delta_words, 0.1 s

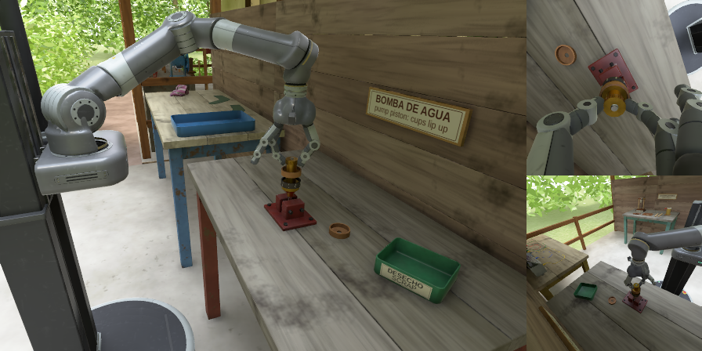R 85 325 871, 0 100 0, -98 0 20, 28, tips 0 -27 175, 30 101 174, 0 25 177, -30 105 172. Camera 1334, 0 40 92, 100 -1 0

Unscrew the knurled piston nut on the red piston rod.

R left 1 up 1 ccw 27 close 15t500524491i500496502m500465484r500497501
